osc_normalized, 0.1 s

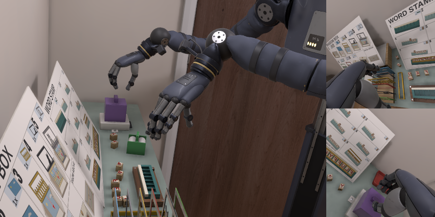R 432 -541 169, 10 -5 -99, 93 -36 11, 29, tips 15 25 124, 21 69 126, 4 69 125, -12 70 122, -28 72 109. L 608 -61 237, 0 0 -100, -100 0 0, 96, tips 15 12 123, 21 -106 124, 4 -106 125, -13 -107 122, -28 -104 102. Base. Camera 1130 504 564, -62 -71 -35, -78 62 12

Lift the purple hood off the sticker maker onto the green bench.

[0.002, -0.037, -0.017, 0.000, -0.011, -0.035, 0.39, 0.000, 0.000, 0.000, 0.000, 0.000, 0.000, 0.000, 0.000, 0.000, 0.000, 0.000, 0.000, 0.000, 0.000, 0.000, 0.000, 0.000, 0.000, 0.000, 0.000, 0.000, -1.00, 0.000, 0.000, 0.000, 0.000, 0.000, 0.000, 0.000, 0.000, 0.000, 0.000, 0.000, 0.000, 0.000, 0.000, 0.000, 0.000, 0.000, 0.000]
